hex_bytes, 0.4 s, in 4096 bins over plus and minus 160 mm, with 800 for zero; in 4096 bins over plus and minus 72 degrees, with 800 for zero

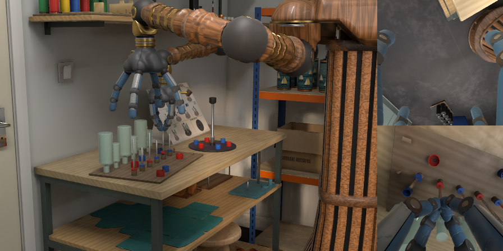R -107 386 2051, 0 100 0, -75 0 -66, 1, tips 0 -10 179, 10 0 179, 0 11 180, -11 0 179. L -127 222 1491, 0 100 0, 27 0 96, 195, tips 0 110 179, 110 0 179, 0 -110 179, -110 0 179. Base. Camera 1357, 0 18 98, 100 0 0

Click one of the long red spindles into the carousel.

81A6876127F881D7F2FFF800800800800800800800800800800800800800800800800800800000800800800800800800800800800800800800800800800
